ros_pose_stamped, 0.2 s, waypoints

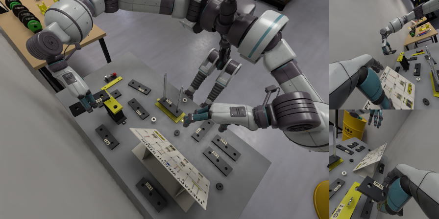R 834 -185 303, 2 0 -100, 14 99 0, 50, tips 21 21 153, 29 91 155, 6 91 155. L 598 263 383, 18 -24 -95, -59 75 -30, 119, tips 21 14 152, 30 -130 154, 6 -130 154. Base. Camera 875 303 881, -38 -33 -87, -70 72 3
right_pose: {position: {x: 0.8341, y: -0.1853, z: 0.3027}, orientation: {x: 0.072, y: 0.997, z: 0.000, w: 0.010}}
right_gripper: {position: 0.0496}
right_thumb: {thumb_x: 0.0215, thumb_y: 0.0210, thumb_z: 0.1534}
right_index: {index_x: 0.0295, index_y: 0.0908, index_z: 0.1546}
right_middle: {middle_x: 0.0057, middle_y: 0.0912, middle_z: 0.1547}
left_pose: {position: {x: 0.5985, y: 0.2625, z: 0.3828}, orientation: {x: -0.321, y: 0.935, z: -0.144, w: 0.045}}
left_gripper: {position: 0.1190}
left_thumb: {thumb_x: 0.0215, thumb_y: 0.0137, thumb_z: 0.1519}
left_index: {index_x: 0.0299, index_y: -0.1297, index_z: 0.1536}
left_middle: {middle_x: 0.0058, middle_y: -0.1302, middle_z: 0.1545}
base: {forward: 0.0000, left: 0.0000, turn_left: 0.000}

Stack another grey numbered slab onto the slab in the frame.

right_pose: {position: {x: 0.8019, y: -0.1367, z: 0.3327}, orientation: {x: -0.063, y: 0.998, z: -0.001, w: 0.007}}
right_gripper: {position: 0.0351}
right_thumb: {thumb_x: 0.0244, thumb_y: 0.0577, thumb_z: 0.1440}
right_index: {index_x: 0.0298, index_y: 0.0662, index_z: 0.1484}
right_middle: {middle_x: 0.0058, middle_y: 0.0788, middle_z: 0.1512}
left_pose: {position: {x: 0.5977, y: 0.2630, z: 0.3848}, orientation: {x: -0.321, y: 0.935, z: -0.146, w: 0.047}}
